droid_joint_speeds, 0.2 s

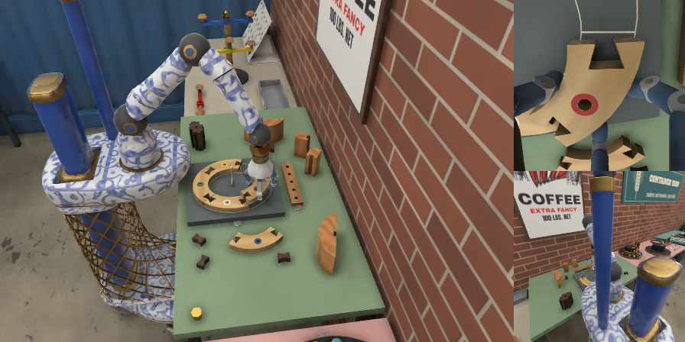R joints -2 41 -26 108 28 37 0, 481 -145 70, 0 0 -100, 74 -67 0, 60, tips 0 -46 147, 29 19 145, -29 17 145. Torso joints 584. Base. Camera 355 -1145 1068, 8 74 -67, 99 -13 -2

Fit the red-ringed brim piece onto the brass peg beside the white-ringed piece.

[-0.03, 0.08, -0.04, -0.10, 0.05, 0.10, 0.22, 0.68, 0.000, 0.000, 0.000, 0.000, 0.000, 0.000, 0.000, 0.000, 0.000, 0.000, 0.000, 0.000, 0.00]
